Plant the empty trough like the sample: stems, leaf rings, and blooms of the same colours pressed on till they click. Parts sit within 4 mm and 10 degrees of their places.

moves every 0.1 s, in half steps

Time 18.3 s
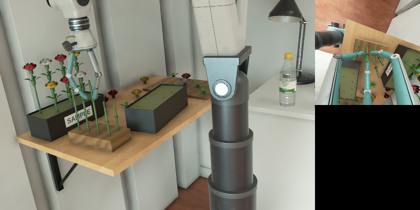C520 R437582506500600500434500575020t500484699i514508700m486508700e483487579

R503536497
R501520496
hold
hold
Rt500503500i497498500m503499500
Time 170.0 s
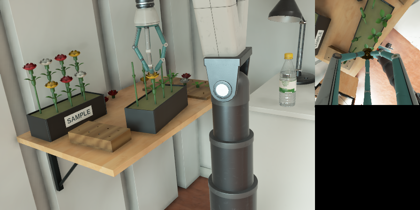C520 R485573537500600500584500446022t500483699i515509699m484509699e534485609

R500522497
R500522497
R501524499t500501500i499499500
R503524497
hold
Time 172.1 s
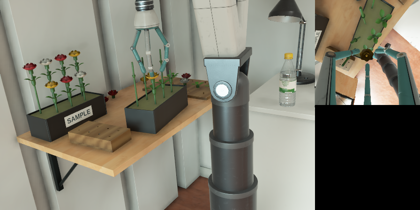C520 R485574537501600500584499446056t500466699i529517700m471517699e533485609

R501446499500504500500
R503424506500508500500t500499500i501501500m499501500
R509404525500514500500
R518396551500518500500
R527408584500520500500
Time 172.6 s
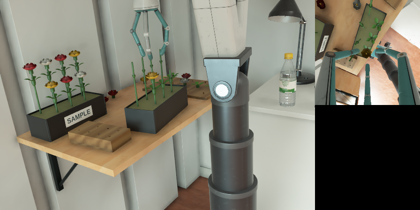C520 R487558542501600500580499440057t500465699i530518700m470518699e540481609

R538432611500522500500e653510511
R542466629501522501500e663526504
R545492638501522501500
R545514641503524500500
R545526638501524499500
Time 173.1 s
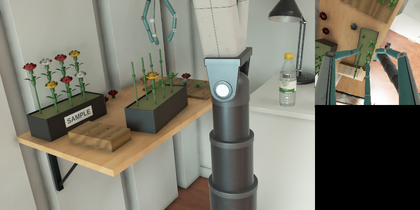C520 R494554567500600499570500429058t500465699i530518700m470518699e569485610

R544538636501524499500
R544544636501522499500
R542552635503522500500
R544556633503522500500
R544560631503524500500
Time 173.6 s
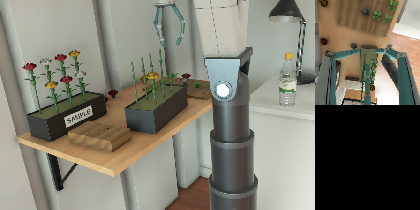C520 R503563594501600499558499419058t500465699i530518700m470518699e589493606

R542564629503524500500
R541566628503524500500
R541570625503524500500
R541572625503522500500
R541576625501522501500
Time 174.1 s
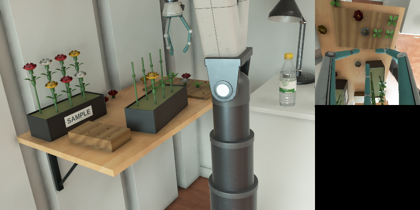C520 R511577619501600499545499411058t500465699i530518700m470518699e597496602

R539578624501522501500
R539580621503524503500
R538584617504524501500
R538588614503524500500
R533588604503522500500
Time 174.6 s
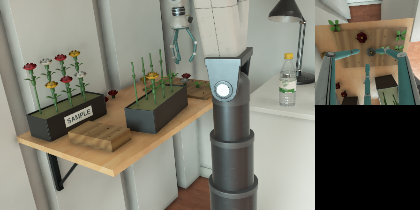C520 R518594643500600499530499405058t500465699i530518700m470518699e595496603

R530586593503520500500
R521570567504516501500
R516554541
R509530520501506501500
hold
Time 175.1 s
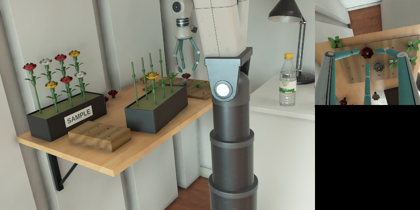C520 R521606654500600500522500402058t500465699i530518700m470518699e589498606

hold
hold
hold
R500506494
R498516493
R498532493501500499500
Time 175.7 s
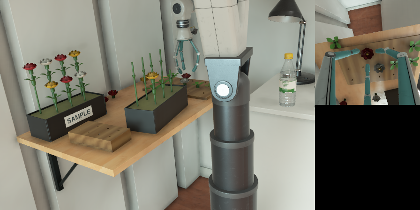C520 R521608654500600500521500402058t500465699i530518700m470518699e588498606

R497540494
R498538496
R498532496t500503500i497498500m502499500
R501524496t500508500i493495500m507496500
R501520496t500502500i499499500m501499500
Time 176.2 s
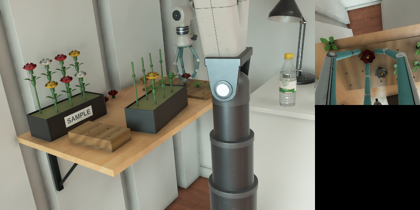C520 R521615654501600500521500402047t500470699i526515700m474515699e585499607

R501516496t500501500i498499500m502499500
R501512496t500502500i498499500m501499500
Rt500505500i495497500m504498500
Rt500505500i495497500m504498500
Rt500505500m504498500
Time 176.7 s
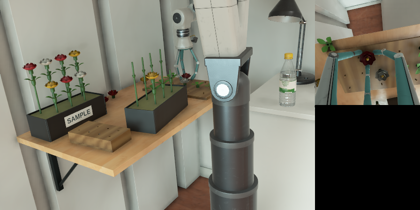C520 R521618654500600500521500402039t500474699i522512700m477514699e584500607

Rt500501500m501499500
Rt500501500i498499500m501499500
Rt500501500i499500500m501499500
Ri498499500
Rt500502500m501499500
Rt500500501i501500500
R500486497t500499500
R500472494t500499500
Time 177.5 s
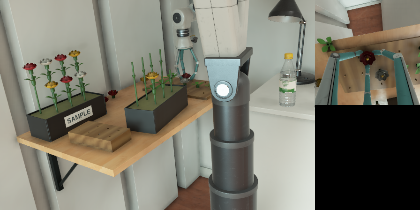C520 R521617654500600500521500402034t500476700i520512700m479512699e584500607

R500450492501498501500
R500432483501494501500
R494418461500486500500
R486408434500478500500
R481406407500470500500
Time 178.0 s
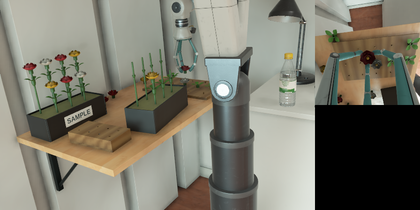C520 R519604648500600501529501404035t500476700i521512700m479512699e590498605

R478404390500466500500
R478406379499464499500
R476408375499462499500
R475412373499462499500
R475414370499462499500
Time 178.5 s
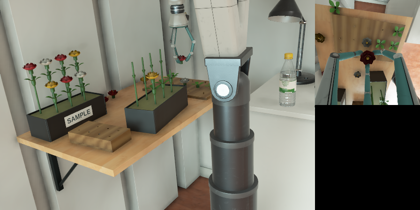C520 R514587625500600501551501414035t500476700i521512700m479512699e599496601

R476418369499462499500
R475422368499462499500
R472424365497462500500
R472428362499464501500
R472430362499464501500
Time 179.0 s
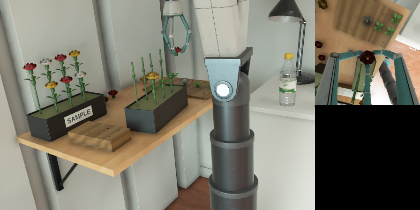C520 R509572600499600501571501430035t500476700i521512700m479512699e598495602

R473434361500464500500
R473440358499462499500
R472446356499462499500
R472456353499462499500
R471466351499462499500
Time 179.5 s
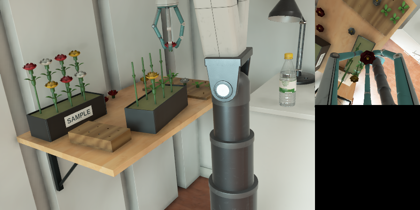C520 R503561573499600501586501450035t500476700i521512700m479512699e586494607

R471486351499464499500
R472508356499464499500
R476540380499466501500
R484564407499468501500
R492568442499476501500
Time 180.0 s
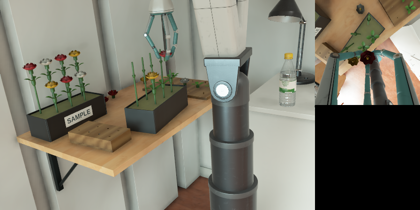C520 R498567550500600501596501471035t500476700i521512700m479512699e561495611

R498558468499482501500
R500536486
R501518493e506466500
R501506496
hold
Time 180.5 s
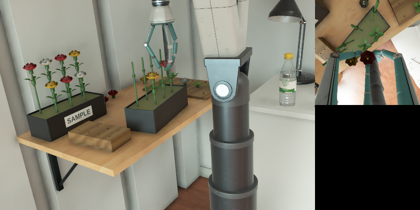C520 R497573547499600500597501477035t500476700i521512700m479512699e558498611

Re507456501
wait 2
R497498500501500499500
R493500502
R486504509503500497500
R480506512503500497500
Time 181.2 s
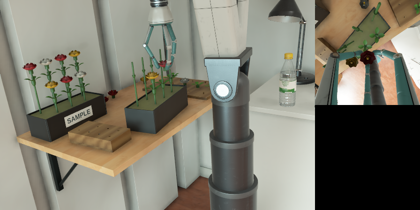C520 R496573548500600501597500477035t500476700i521512700m479512699e557498611

R479508513504500498500
R480508512504500498500
R486510509504500498500
R492510506
R496512502
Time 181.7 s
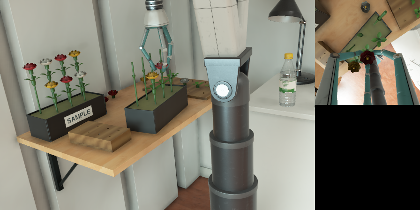C520 R493576551501600503597499477035t500476700i521512700m479512699e554499611

R499514499
R500514497
R500512497
hold
hold
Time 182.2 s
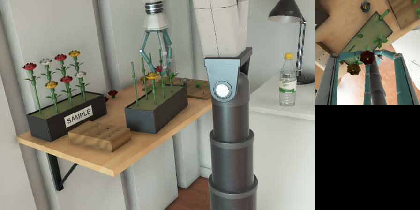C520 R493578551501600503597499477035t500476700i521512700m479512699e554500611

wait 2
R501502496501500499500
R501506496
R501508496
R501508496t500497500i502502500m498502500
Rt500492500i507504500m493504500
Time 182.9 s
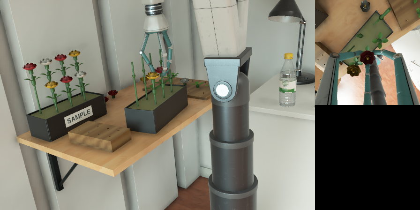C520 R493580551502600503597499477036t500476700i521512700m479512699e553501611

Rt500491500i508505500m492505500
R500500497
hold
hold
hold
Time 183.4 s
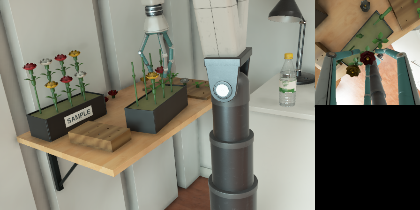C520 R493580551502600503597499477054t500467700i529517700m471517699e553501611

hold
hold
R503494497499500501500
R503488497497500503500
R503482497494500503500
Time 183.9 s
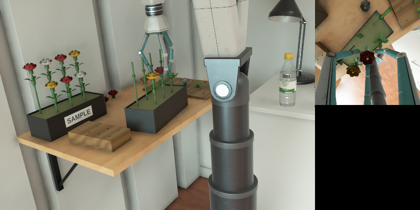C520 R493580551502600503597499477054t500467700i529517700m471517699e554501611

R503476497
R501468499496500502500
R500462497t500503500i497498500m502499500
R500462497t500509500i492495500m507496500
R501468496t500512500i489494500m510494500
